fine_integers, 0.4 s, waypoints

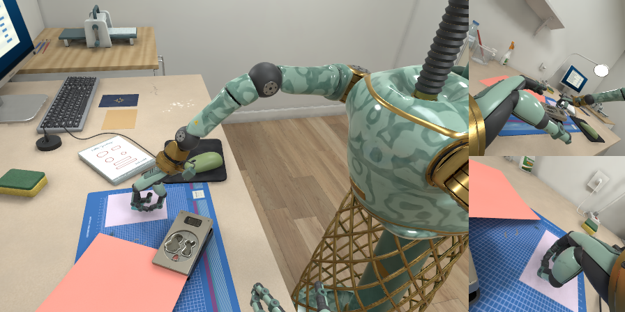R 570 -129 11, 3 23 -97, 100 -8 1, 0, tips 15 33 90, 16 45 91, 5 36 59. L 363 199 138, -2 -100 -9, -99 4 -16, 81, tips 13 10 103, 18 -89 104, 3 -89 105. Camera 524 432 568, -22 -78 -58, -97 23 5
57033,-12929,1116,-21881,-20183,-2647,0,1487,3283,8957,1590,4469,9116,531,3633,5927,36299,19868,13788,11687,-14029,12612,8060,1268,1025,10333,1784,-8896,10429,342,-8945,10527

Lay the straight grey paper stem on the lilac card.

57023,-13213,187,-21885,-20209,-2603,0,1499,3341,8932,1599,4392,9080,525,3630,5913,36291,20046,13732,11688,-14031,12620,8060,1267,1025,10334,1784,-8896,10429,342,-8945,10527
